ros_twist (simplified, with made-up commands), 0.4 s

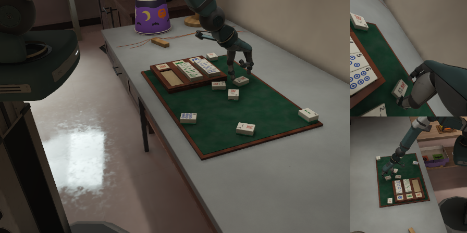R 633 282 921, 8 -10 -99, 82 58 0, 34, tips 15 13 124, 15 81 125, 6 43 74. Base. Camera 489 -762 1412, -7 84 -53, 100 5 -6

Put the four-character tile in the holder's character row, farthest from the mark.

twist: {linear: {x: 0.001, y: 0.000, z: -0.019}, angular: {x: 0.00, y: 0.00, z: 0.01}}
gripper: {position: 0.034}
thumb: {thumb_x: 0.000, thumb_y: 0.000, thumb_z: 0.000}
index: {index_x: 0.000, index_y: 0.000, index_z: 0.000}
middle: {middle_x: 0.000, middle_y: 0.000, middle_z: 0.000}
cmd_vel: {linear: {x: 0.000, y: 0.000}, angular: {z: 0.000}}
